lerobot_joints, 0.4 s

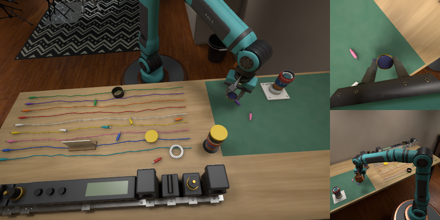R joints -43 6 106 1 69 -109, 521 436 838, -3 1 -100, -47 -88 1, 45. Base. Camera 961 160 1432, -52 -5 -85, -2 100 -5
{"j1.pos": -43.0, "j2.pos": 6.2, "j3.pos": 105.7, "j4.pos": 1.3, "j5.pos": 68.8, "j6.pos": -109.4, "grip.pos": 41, "forward.pos": 0.0, "left.pos": 0.0, "turn_left.pos": 0.0}

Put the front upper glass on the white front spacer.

{"j1.pos": -51.0, "j2.pos": 10.7, "j3.pos": 95.1, "j4.pos": 3.6, "j5.pos": 75.2, "j6.pos": -104.3, "grip.pos": 37, "forward.pos": -0.2, "left.pos": -0.1, "turn_left.pos": 0.0}
